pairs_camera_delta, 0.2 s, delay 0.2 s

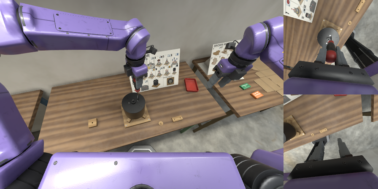R 340 -48 455, 0 55 84, 100 -6 4, 46. L -21 -55 470, 0 55 84, 49 73 -48, 29. Base. Head 0 57. Camera 719, 0 -54 -84

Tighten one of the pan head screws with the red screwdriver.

R: position x=+0 y=+0 z=+0 | L: position x=+0 y=-1 z=-3 rotation rx=+0.0 ry=-35.7 rz=-54.2 grip=-29 | base forward=+0 left=+0 turn_left=+0.0 | head pan=+0.0 tilt=-0.1
